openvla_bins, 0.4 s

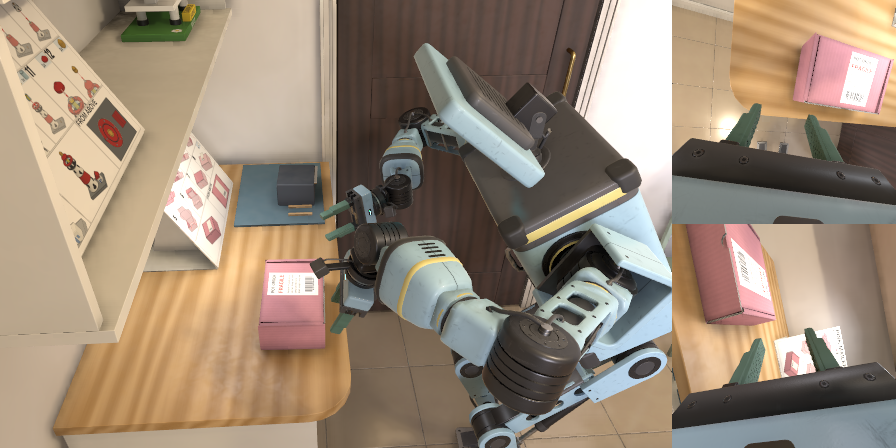R -19 5 1337, -86 42 -28, -19 -79 -58, 55. L 3 169 1040, -34 66 67, 2 -71 71, 60. Base. Camera 915, 0 -81 -58

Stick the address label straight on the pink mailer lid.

done
